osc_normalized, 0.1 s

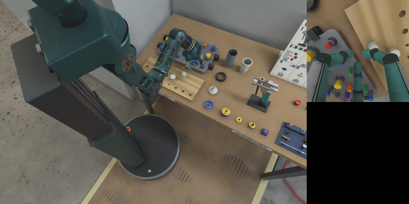R 450 91 75, 1 0 -100, -87 50 -1, 23, tips 0 -20 152, 17 10 152, -17 10 152. Base. Camera 44 -425 981, 11 43 -90, 86 -49 -13

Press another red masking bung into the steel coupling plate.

[-0.140, 0.030, 0.000, -0.005, 0.001, 0.033, 0.69, 0.000, 0.000, 0.000, 0.000, 0.000, 0.000, 0.000, 0.000, 0.000, 0.000, 0.000, 0.000]
